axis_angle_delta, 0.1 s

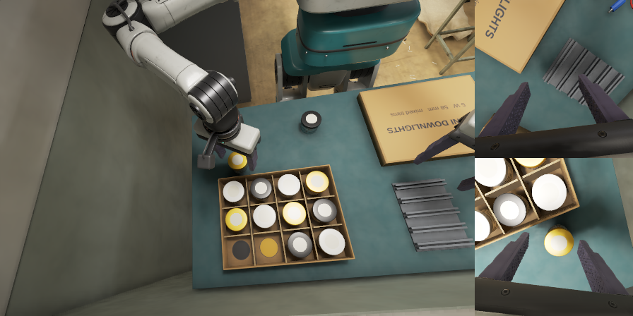R 397 -337 899, 0 0 -100, -46 -89 0, 80. L 473 109 928, 0 0 -100, 70 71 0, 80. Base. Camera 609 -265 1425, -38 -12 -92, 3 99 -14

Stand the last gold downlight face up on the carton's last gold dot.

right position: -1.4 -0.5 -2.0; rotation: -0.05 0.34 0.94 0.4
left position: 0.0 0.0 0.0
base: 0.0 0.0 0.0
